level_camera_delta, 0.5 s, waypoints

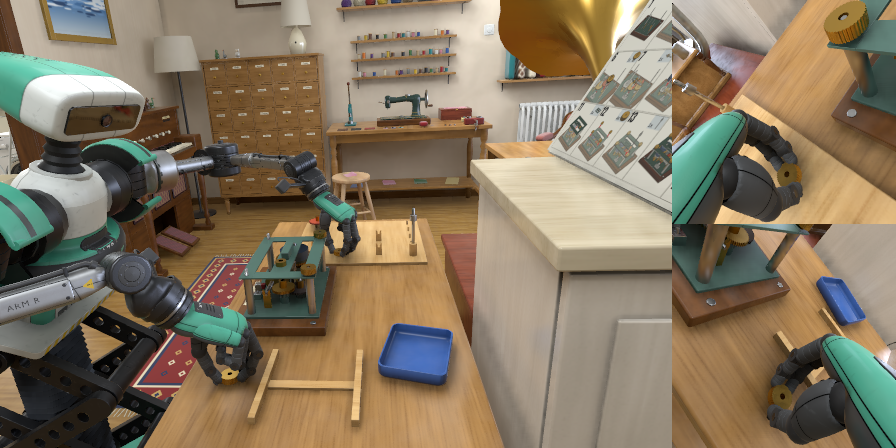R -185 420 555, -1 100 1, 94 1 35, 17, tips 15 31 124, 24 63 125, 6 65 125, -10 42 56, -22 41 51. L -16 411 988, -1 100 -1, -87 0 49, 17, tips 16 -30 124, 24 -61 125, 6 -63 125, -10 -43 56, -22 -42 51. Base. Camera 435, -2 33 94, 100 6 0

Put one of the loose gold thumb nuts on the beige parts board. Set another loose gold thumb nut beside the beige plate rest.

R500500500500500500503t500499500i500501500m500501500r500500500l500500500 L500500500500500500503t500502500i500498500m500499500r500500500l500500500 B500500500
